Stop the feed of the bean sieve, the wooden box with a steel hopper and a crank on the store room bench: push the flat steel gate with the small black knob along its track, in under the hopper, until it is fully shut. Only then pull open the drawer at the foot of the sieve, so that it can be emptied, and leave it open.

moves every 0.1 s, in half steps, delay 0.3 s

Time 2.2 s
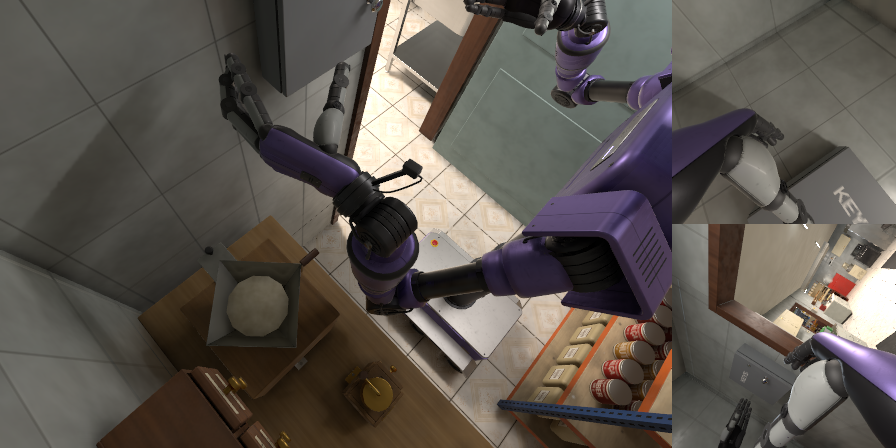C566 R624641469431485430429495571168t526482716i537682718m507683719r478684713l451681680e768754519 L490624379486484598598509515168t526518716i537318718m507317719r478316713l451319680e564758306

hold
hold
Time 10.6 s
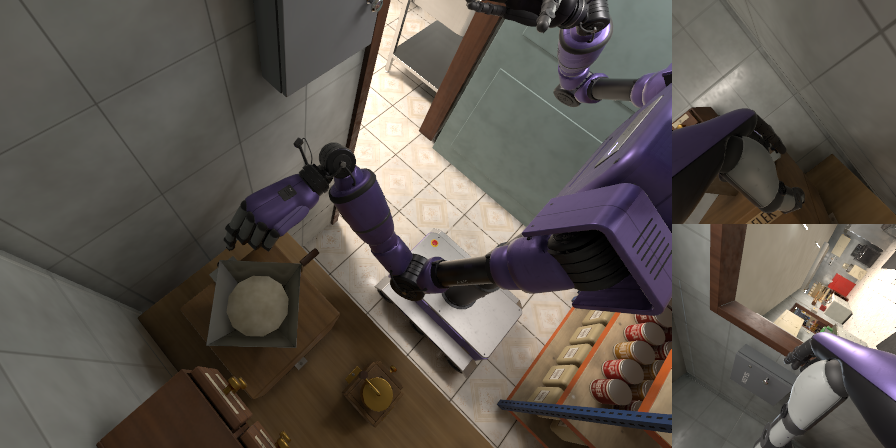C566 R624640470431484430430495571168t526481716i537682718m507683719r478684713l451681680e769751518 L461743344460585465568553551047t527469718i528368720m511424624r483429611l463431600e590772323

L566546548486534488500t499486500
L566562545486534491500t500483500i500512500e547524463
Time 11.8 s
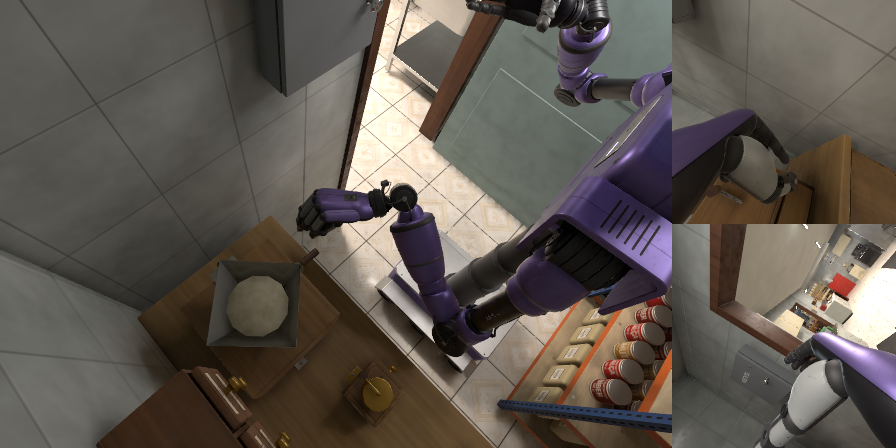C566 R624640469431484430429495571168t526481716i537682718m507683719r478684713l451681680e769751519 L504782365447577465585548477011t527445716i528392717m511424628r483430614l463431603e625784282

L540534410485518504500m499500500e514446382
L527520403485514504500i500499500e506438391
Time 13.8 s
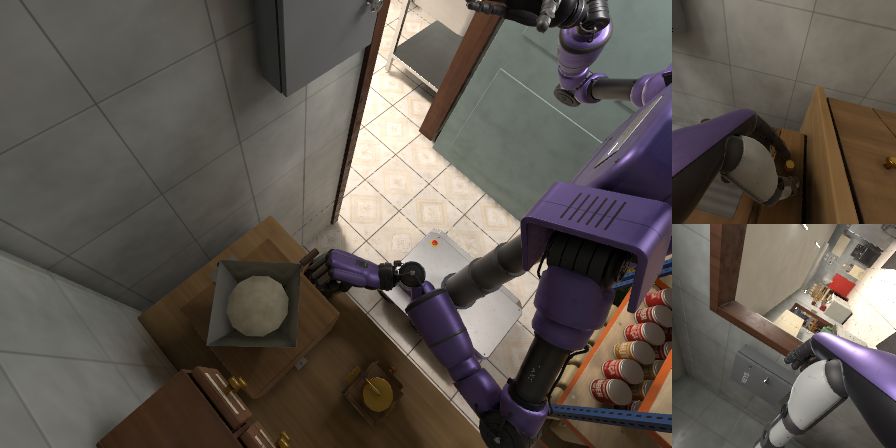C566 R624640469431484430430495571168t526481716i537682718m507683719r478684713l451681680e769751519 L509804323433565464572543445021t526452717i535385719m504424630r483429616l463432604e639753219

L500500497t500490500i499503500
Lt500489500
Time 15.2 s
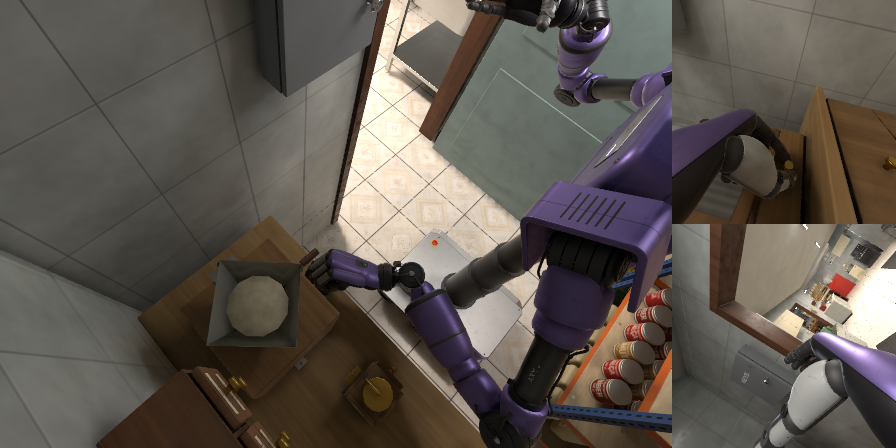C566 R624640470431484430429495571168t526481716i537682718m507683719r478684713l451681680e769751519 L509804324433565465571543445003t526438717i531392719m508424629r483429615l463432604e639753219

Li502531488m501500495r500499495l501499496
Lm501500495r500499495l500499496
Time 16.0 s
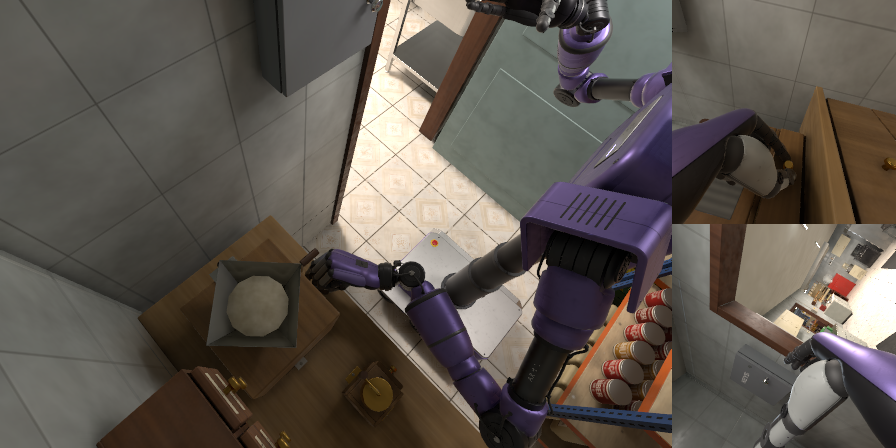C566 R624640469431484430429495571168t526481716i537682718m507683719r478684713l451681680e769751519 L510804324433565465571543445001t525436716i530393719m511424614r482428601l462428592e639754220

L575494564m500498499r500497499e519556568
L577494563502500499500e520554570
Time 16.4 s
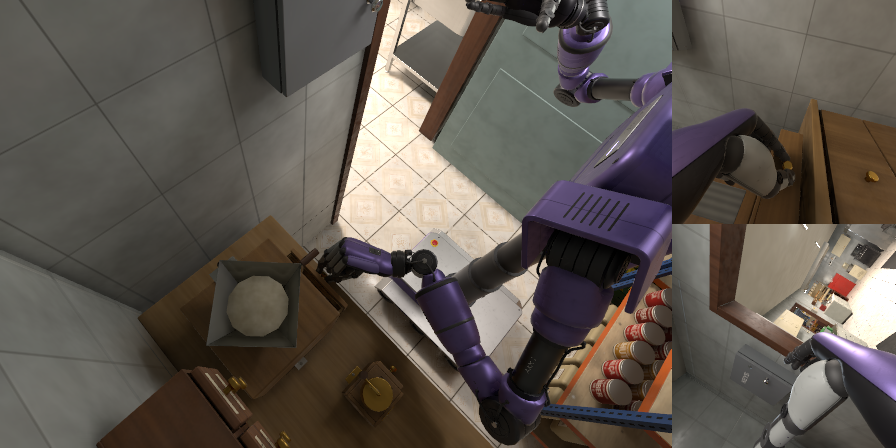C566 R624640470431484430429495571168t526481716i537682718m507683719r478684713l451681680e769751519 L522805336433565464571544445002t524436716i528393719m511422610r483427599l461427589e644760227

L574494559e522546573
L563494551
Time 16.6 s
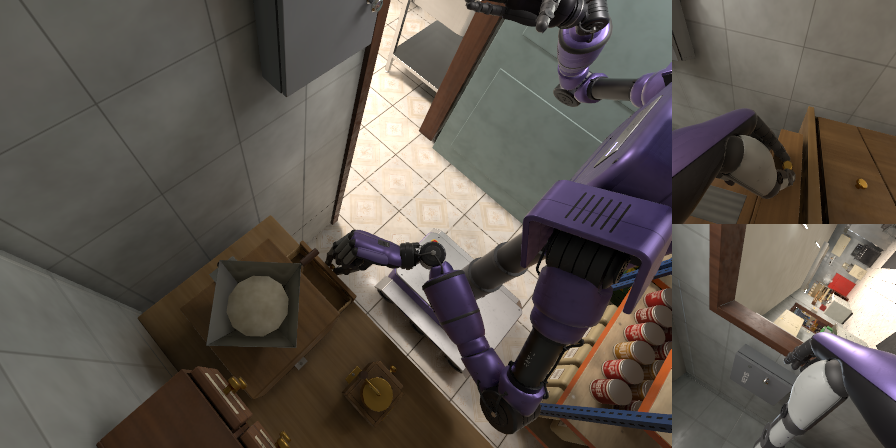C566 R624640469431484430429495571168t526481716i537682718m507683719r478684713l451681680e769751519 L529805344433565465571544445002t524435716i528393719m512421610r483425598l461427589e648765232

L549494536
L532494519503500498500
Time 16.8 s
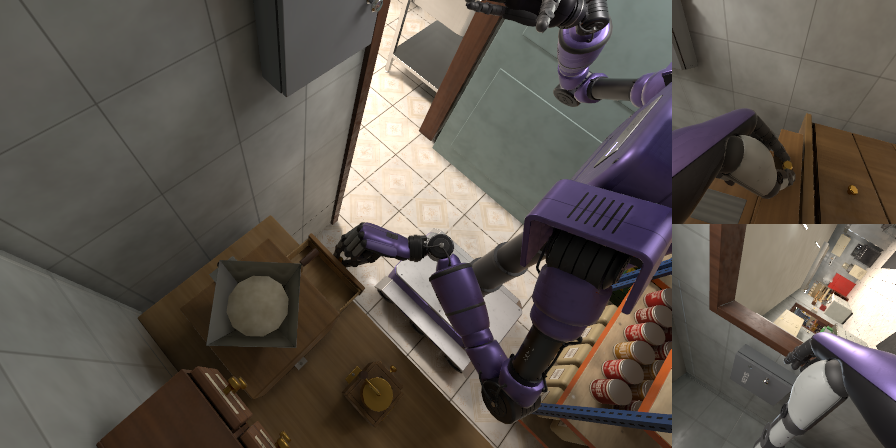C566 R624640470431484430429495571168t526481716i537682718m507683719r478684713l451681680e769751519 L537805351433565465571544445002t524435716i528393719m512421610r483425598l461427589e651768237

hold
hold
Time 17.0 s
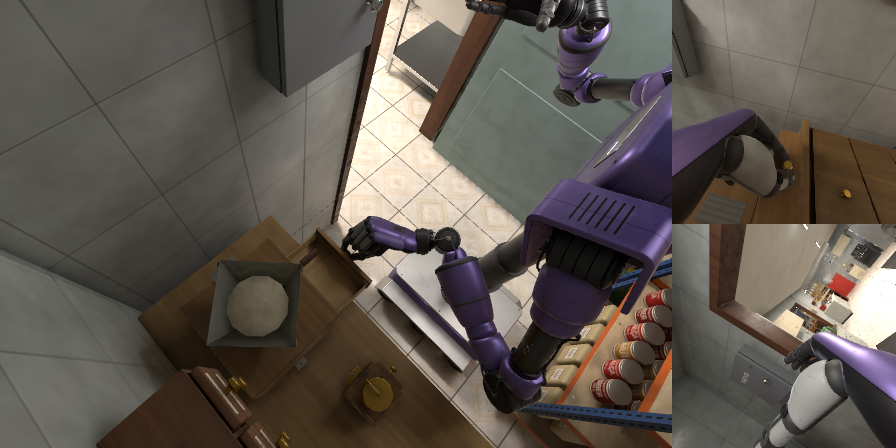C566 R624640470431484430429495571168t526481716i537682718m507683719r478684713l451681680e769751519 L542805356433565465571544445002t524435716i528393719m512421610r483425598l461427589e655772243

hold
hold
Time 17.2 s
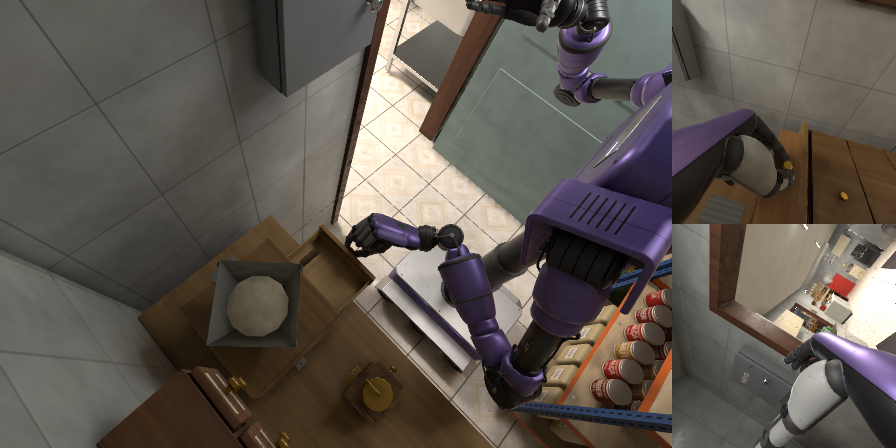C566 R624640470431484430429495571168t526481716i537682718m507683719r478684713l451681680e769751519 L545804359433566466571544445002t524435716i528393719m512421610r483425598l461427589e657773245

L509496496t505472490i504528490r499499499
L510496497t502487496i502513496
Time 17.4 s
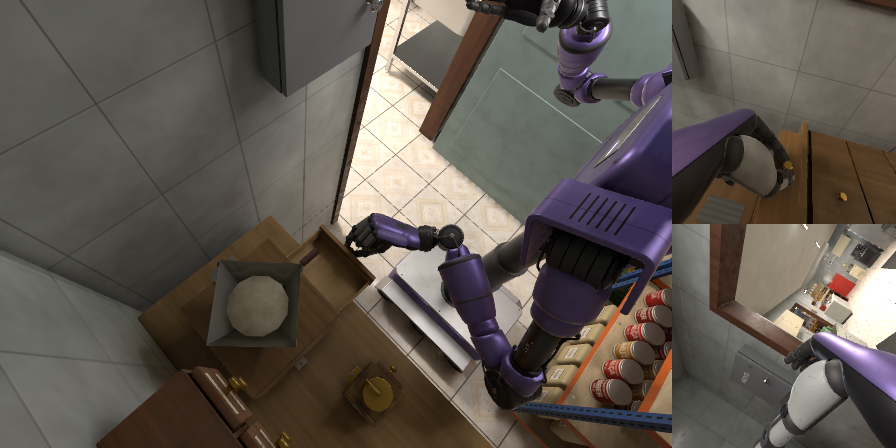C566 R624640469431484430429495571168t526481716i537682718m507683719r478684713l451681680e769751519 L544804358433566466571544445002t524435716i528393719m512421610r483425598l461427589e657773245

Lt500501500i500499500r500501500
L509496498t499502500i499499500r501500500
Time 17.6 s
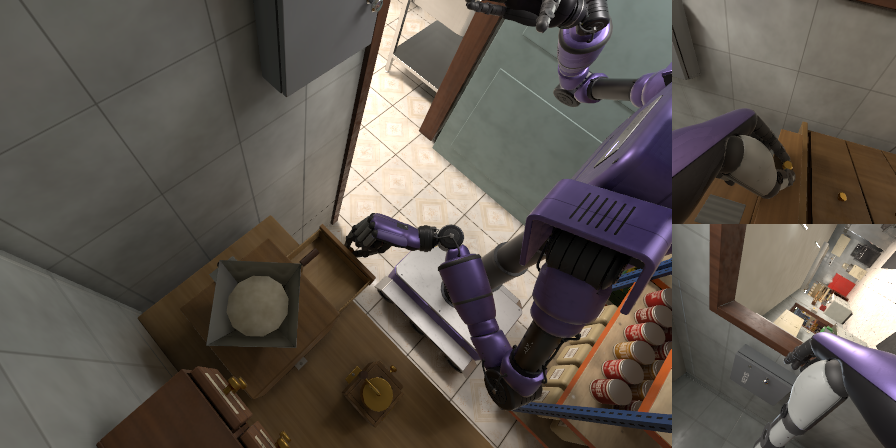C566 R624640470431484430429495571168t526481716i537682718m507683719r478684713l451681680e769751518 L544804358433566466571544445002t525435716i528393719m512421610r483425598l461427589e657773245

L509496498t499504500i499498500
L510498503t500504500i500498500
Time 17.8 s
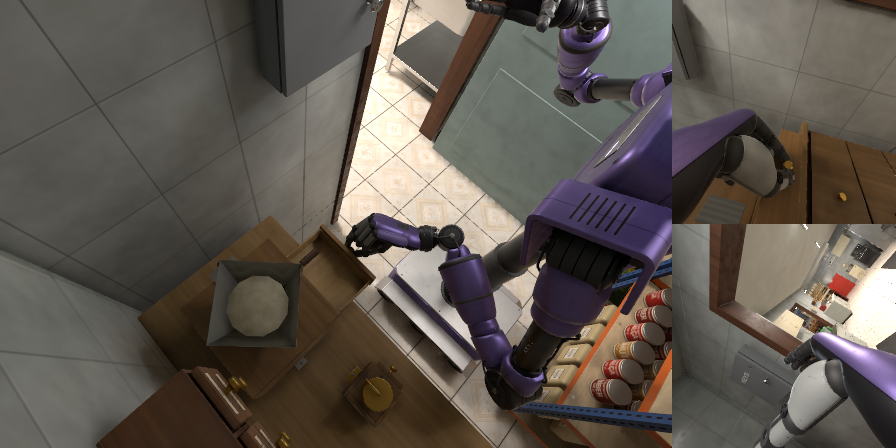C566 R624640469431484430429495571168t526481716i537682718m507683719r478684713l451681680e769751519 L545804359433566466571544445003t525435716i529392719m512421610r482425598l461427589e657773245

L516492508t501514501i500491500m500501503r500503504l500501503
L526484515t502518501i499484500m500503511r499502507l501504509
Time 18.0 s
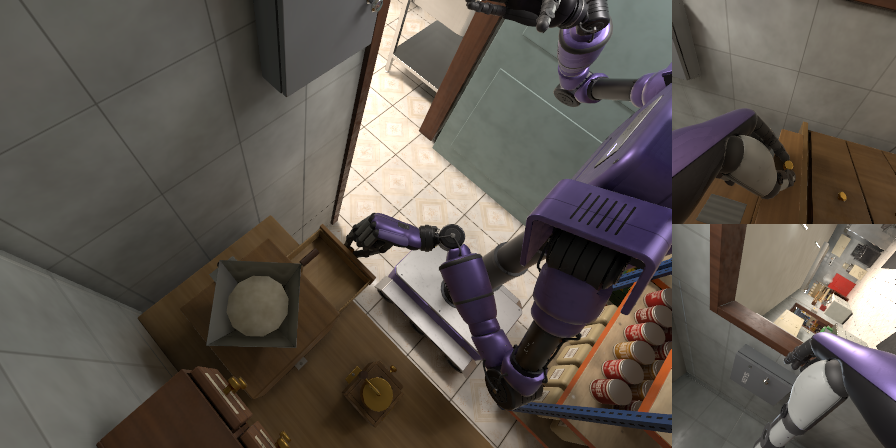C566 R624640469431484430429495571168t526481716i537682718m507683719r478684713l451681680e769751519 L545804359433566466571544446006t524437716i528389719m512421610r483425598l461427589e657773245

L540472527t501515501i498489500m499501510r499502505l501502506e504526552
L554464539t501508500i499498500m499500511r499502511l502504506e511530564
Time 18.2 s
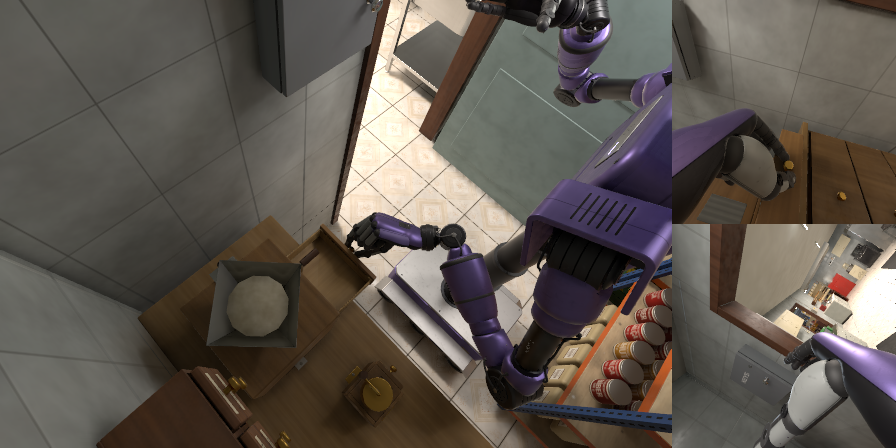C566 R624640469431484430429495571168t526481716i537682718m507683719r478684713l451681680e769751519 L546804359433566466571544446010t524440716i528387719m512421610r483425598l461427589e658773246

L563458545m500500510l502503505e521532574
L563456545i500503500m500502507r500501508l501502505e499532573
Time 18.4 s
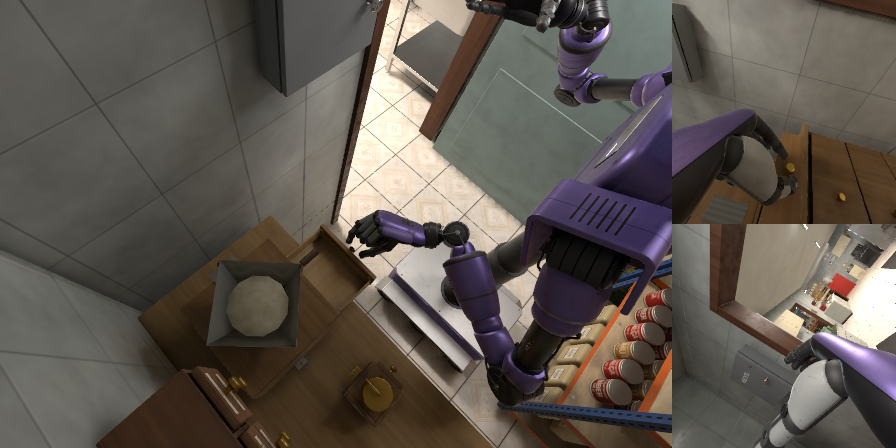C566 R624640469431484430429495571168t526481716i537682718m507683719r478684713l451681680e769751518 L550802361433566466571544446027t526453717i527376719m512424618r483427604l462430595e660774247

L553464538m500500504e469530563
L537474527r500500502l500499502e472524556
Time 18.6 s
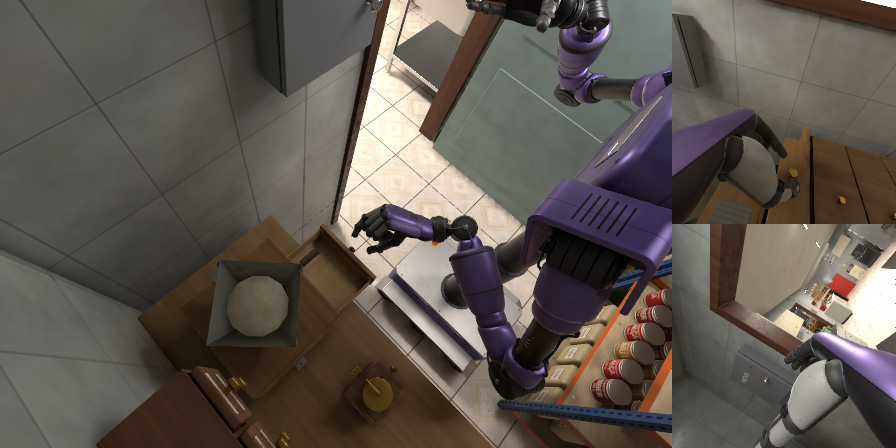C566 R624640469431484430429495571168t526481716i537682718m507683719r478684713l451681680e769751519 L556797366433566466571544446032t526458717i527376719m511423624r482429610l463432598e662775251

L517488512l501499502e485518546
L505496504
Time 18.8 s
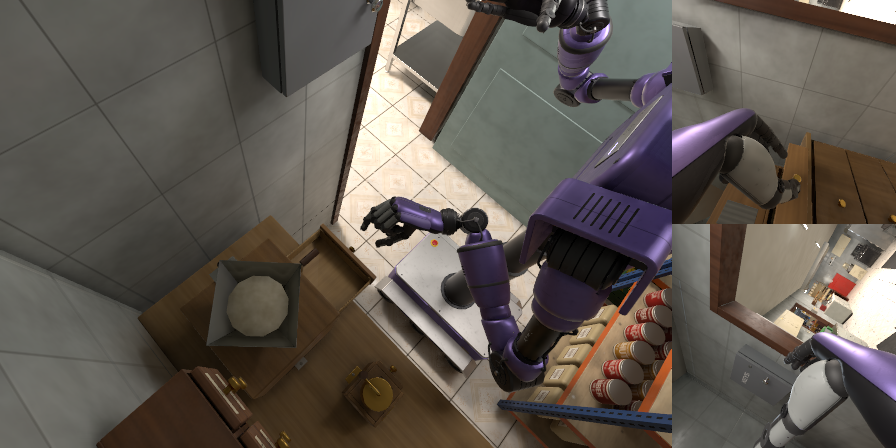C566 R625640470431484430429495571168t526481716i537682718m507683719r478684713l451681680e769751519 L563793371433566466571545446031t526458717i527377719m511425628r483430614l463433602e664777256

Lm500500501
hold
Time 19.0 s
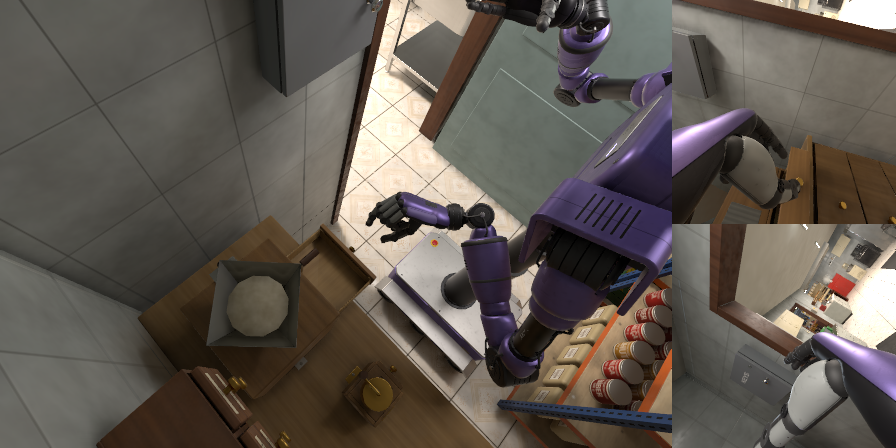C566 R624640469431484430429495571168t526481716i537682718m507683719r478684713l451681680e769751519 L566790374433566466571545446031t526458717i527377719m511424629r483430615l462433603e662779259

hold
hold
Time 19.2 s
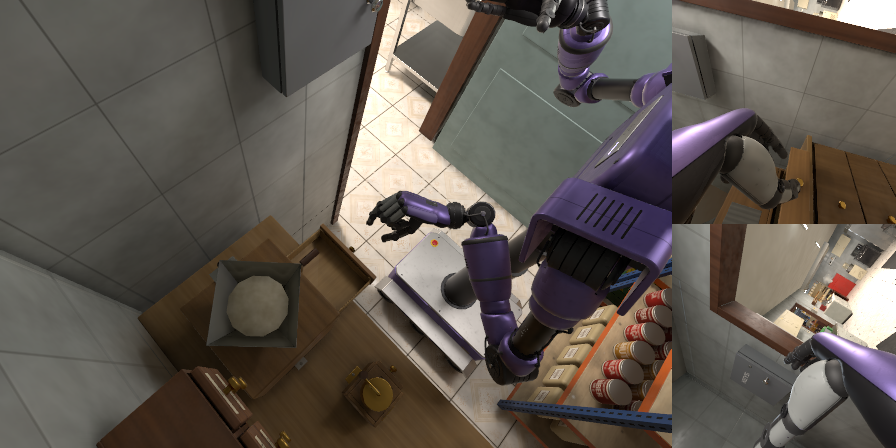C566 R624640469431484430429495571168t526481716i537682718m507683719r478684713l451681680e769751518 L566790374433566466571544446031t526458717i527377719m511424629r483430616l463432604e662779260

hold
hold
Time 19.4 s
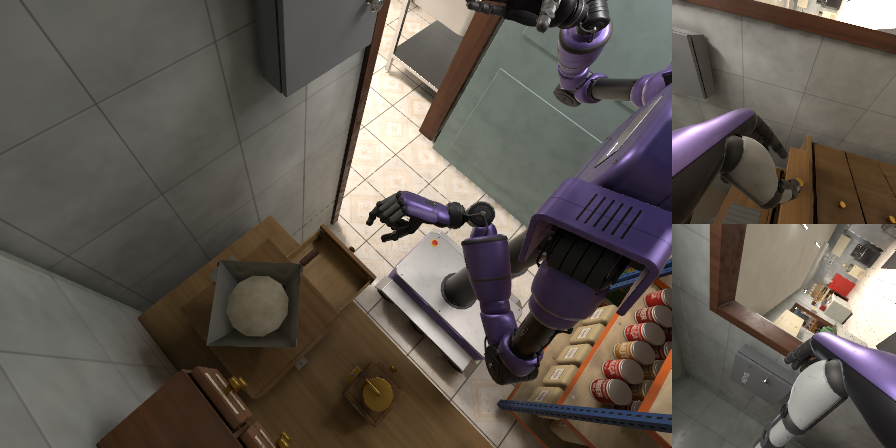C566 R624640469431484430429495571168t526481716i537682718m507683719r478684713l451681680e769751518 L566790374433566466572544446031t526458717i527377719m511424630r483430616l463432604e662779260

hold
hold
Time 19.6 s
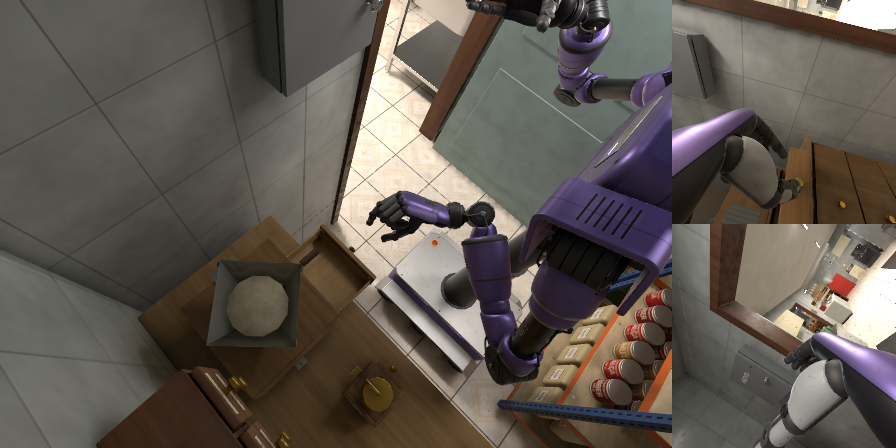C566 R624640469431484430429495571168t526481716i537682718m507683719r478684713l451681680e769751518 L566790374433566466572544446031t526458717i527377719m511424630r483430616l463432604e662779260

hold
hold
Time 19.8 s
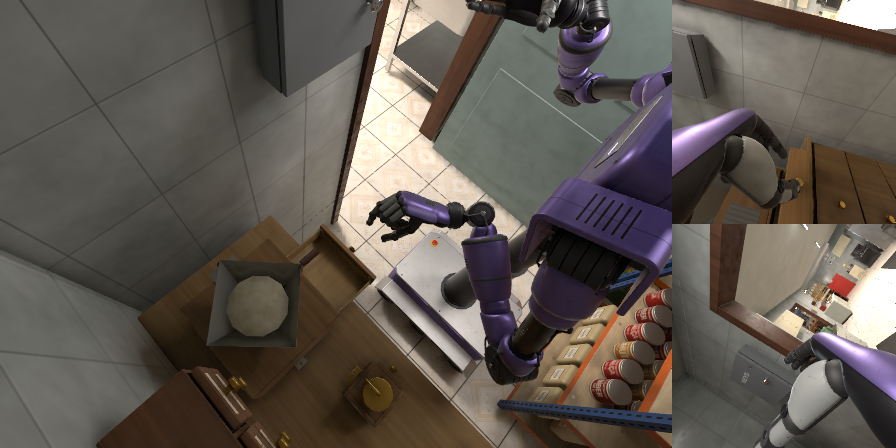C566 R624640469431484430429495571168t526481716i537682718m507683719r478684713l451681680e769751519 L566790374433566466572544446031t526458717i527377719m511424630r483430616l463432604e662779260

hold
hold
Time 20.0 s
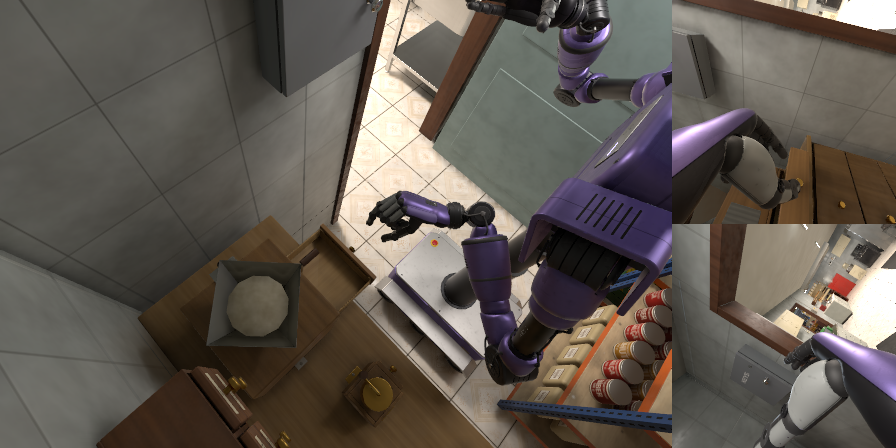C566 R624640469431484430429495571168t526481716i537682718m507683719r478684713l451681680e769751519 L566790374433566466572544446031t526458717i527377719m511424630r483430616l463432604e662779260

hold
hold
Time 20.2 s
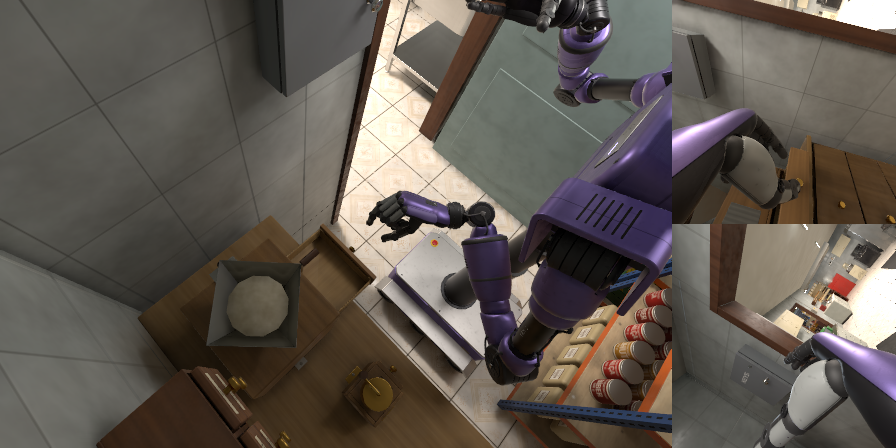C566 R624640469431484430429495571168t526481716i537682718m507683719r478684713l451681680e769751519 L566790374433566466572544446031t526458717i527377719m511424630r483430616l463432604e662779260

hold
hold
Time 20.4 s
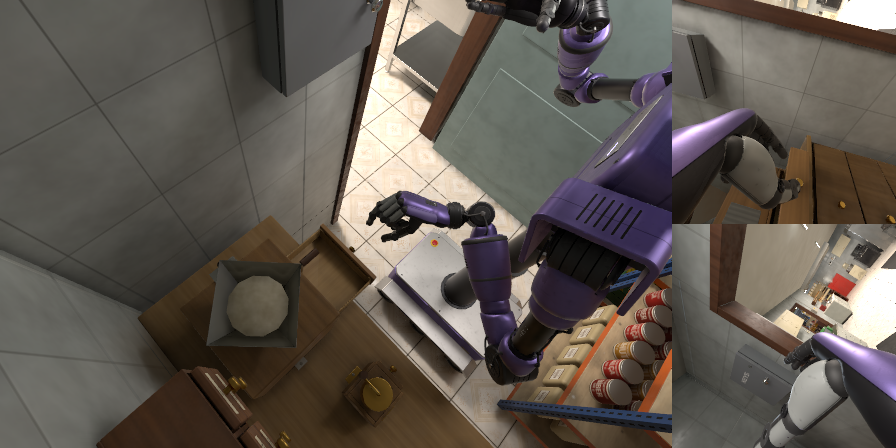C566 R624640469431484430429495571168t526481716i537682718m507683719r478684713l451681680e769751519 L566790374433566466572544446031t526458717i527377719m511424630r483430616l463432604e662779260

done
